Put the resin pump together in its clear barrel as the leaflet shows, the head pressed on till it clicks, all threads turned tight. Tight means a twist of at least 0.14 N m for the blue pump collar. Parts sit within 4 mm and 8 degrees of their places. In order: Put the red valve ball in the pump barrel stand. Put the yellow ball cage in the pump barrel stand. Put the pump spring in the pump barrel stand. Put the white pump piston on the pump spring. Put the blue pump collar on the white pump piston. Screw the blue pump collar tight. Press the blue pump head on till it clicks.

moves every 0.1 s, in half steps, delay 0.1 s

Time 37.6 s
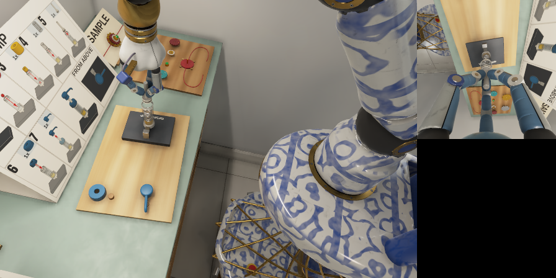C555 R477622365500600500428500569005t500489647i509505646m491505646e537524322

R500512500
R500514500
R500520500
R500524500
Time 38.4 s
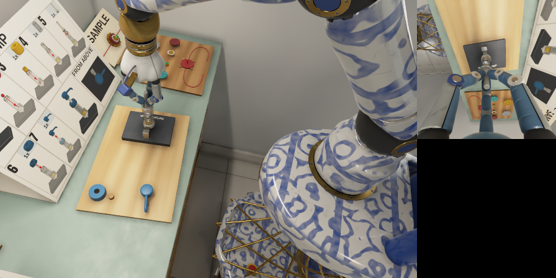C555 R477629365500600500428500569005t500489647i509505646m491505646e534526323

hold
hold
Rt500504498i495497497m504498498
Rt500499500i499500500m501500500
Ri501500500m499500500
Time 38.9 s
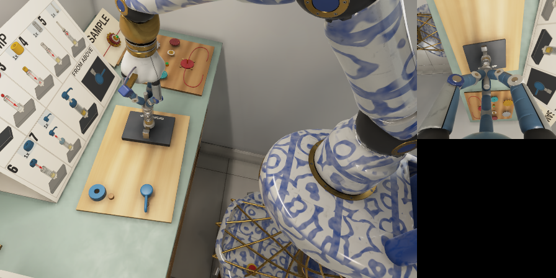C555 R477629365500600500428500569005t500489647i509505646m490505646e534527323

Rt500498500i502501500m499501500
Rt500498500m498501500
Rt500497500i502501500m498502500
Rt500494500i505503500m495503500
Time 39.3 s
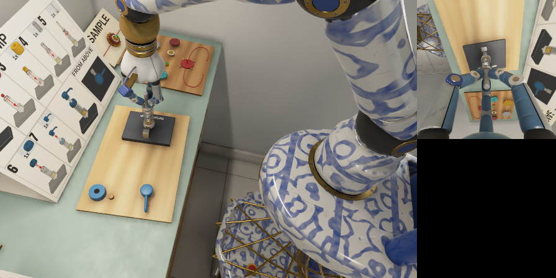C555 R477629365500600500428500569010t500487647i511506647m489506647e534527323

Ri505503500
hold
hold
Ri501501500m499501500
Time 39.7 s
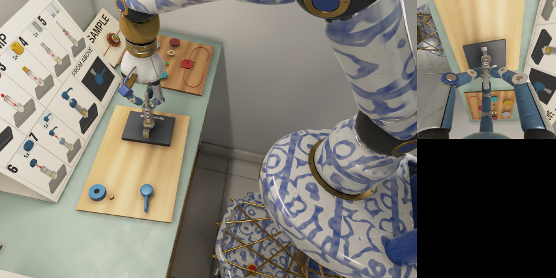C555 R477629365500600500428500569020t500481647i515509646m484509646e534527323

hold
hold
R500486500t500495500i505503500m495503500
R500472500t500489500i510505500m491505500
R500452500t500487500i512507500m489507500
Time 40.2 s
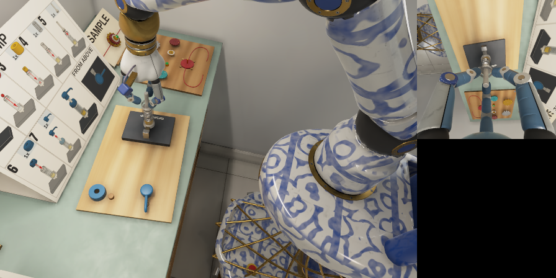C555 R477627365500600500428500569027t500478647i518511646m482511646e535526323

R499440498500498500500
R491448482500484500500i505503500m495503500
R482468462500464500500e510494486
R470498436500446500500
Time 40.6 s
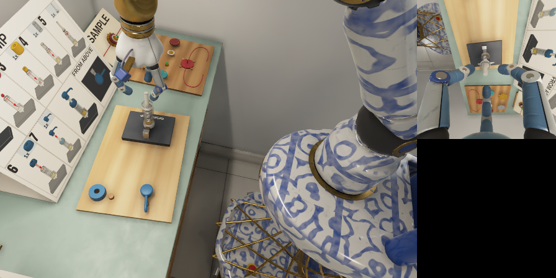C555 R476617362500600500422500562049t500467647i528516647m472516647e539522322

R462522420500434500500
R459540413500426500500
R460548415500426500500
R461554418500426500500
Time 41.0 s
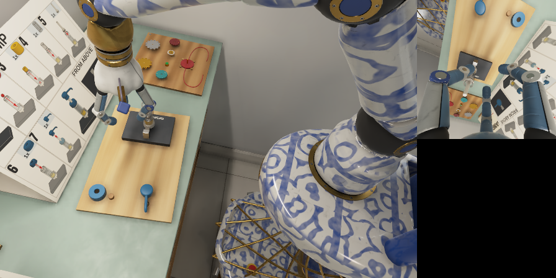C555 R468622345500600500401500517050t500467647i529517647m472517647e537525318

R460558417501426502500
R462560420501426502500
R465562423498426501500
R466562432498426501500e467544485
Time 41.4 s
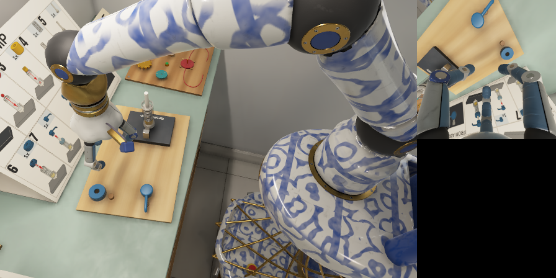C555 R459635328501600501407501462050t500467647i529517647m472517647e530532315

R471558440499430503500
R480546456501444502500
R488534473501462502500
R495522487498480501500
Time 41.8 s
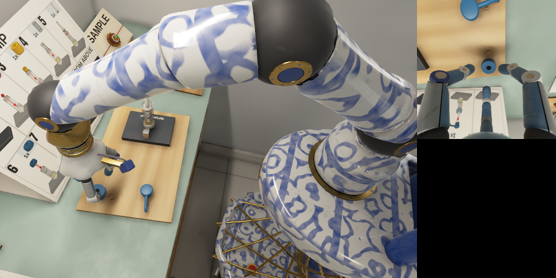C555 R454646317500600501435501424050t500467647i529517647m472517647e524541312

R499510496498494501500
R501504502
hold
hold
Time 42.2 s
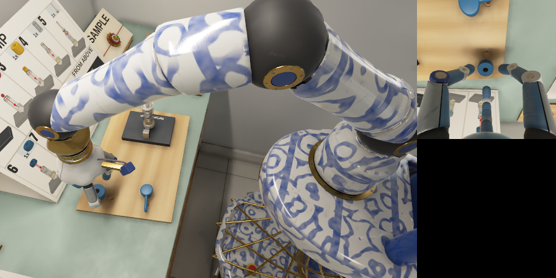C555 R453649315500600500439500421050t500467647i529517647m472517647e522543312

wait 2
R500504500
R499512503
R499522503
R499528503
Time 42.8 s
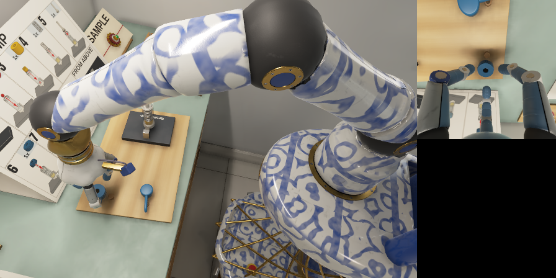C555 R453650316500600500439500421050t500467647i529517647m472517647e522543312

R499528503
R499524503t500503500i498499500m502499500
R500516500t500509500i493496500m507496500
R500510500t500502500i498499500m502499500
